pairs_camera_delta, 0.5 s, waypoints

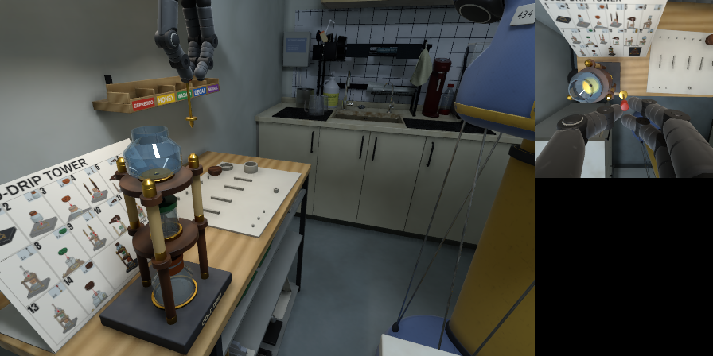R -138 -195 508, -1 90 43, 36 -40 84, 2, tips 0 -13 176, 15 15 178, -15 8 176. Base. Camera 492, 1 -91 -40

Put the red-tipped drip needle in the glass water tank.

position x=-37 y=-18 z=-102 rotation rx=-1.9 ry=-0.2 rz=+0.2 grip=-2 thumb thumb_x=+0 thumb_y=+4 thumb_z=-1 index index_x=+0 index_y=-6 index_z=-2 middle middle_x=+0 middle_y=+0 middle_z=+0 | base forward=+0 left=+0 turn_left=+0.0
